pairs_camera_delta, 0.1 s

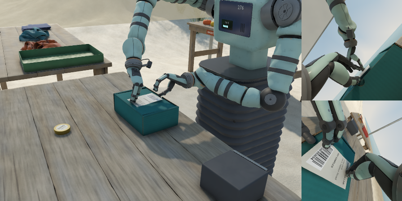R -63 -4 1015, -22 94 27, 30 33 -90, 0, tips 9 37 104, 17 39 104, 3 43 105. L 28 -37 1061, -70 70 -15, 52 64 56, 21, tips 12 -20 104, 18 -53 105, 3 -54 105. Base. Camera 505, 1 -91 -41

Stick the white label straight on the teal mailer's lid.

R: position x=-1 y=+2 z=+2 rotation rx=+0.1 ry=-0.1 rz=+0.0 grip=+1 thumb thumb_x=+4 thumb_y=+8 thumb_z=-3 index index_x=+0 index_y=-2 index_z=-1 middle middle_x=+0 middle_y=-3 middle_z=-1 | L: position x=+22 y=-4 z=+14 rotation rx=+0.1 ry=-0.1 rz=+0.0 grip=-4 thumb thumb_x=+0 thumb_y=-5 thumb_z=+0 index index_x=+0 index_y=-1 index_z=+0 middle middle_x=+0 middle_y=+0 middle_z=+0 | base forward=+0 left=+0 turn_left=+0.0
